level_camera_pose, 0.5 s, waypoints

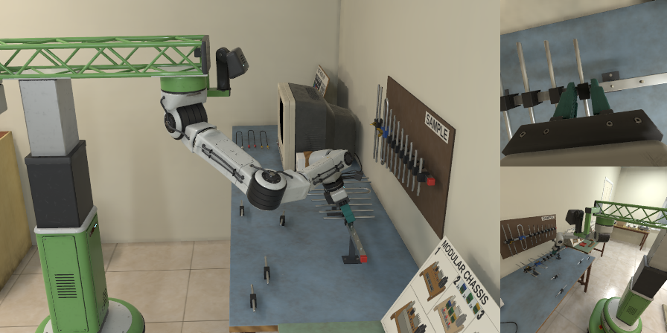R 324 850 1710, 43 90 1, 3 0 -100, 27. Base. Camera 978, -1 36 93, 100 2 0
R581712678543590501503500400027 B500500500

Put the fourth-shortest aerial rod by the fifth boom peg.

R580707678544590501503500400032
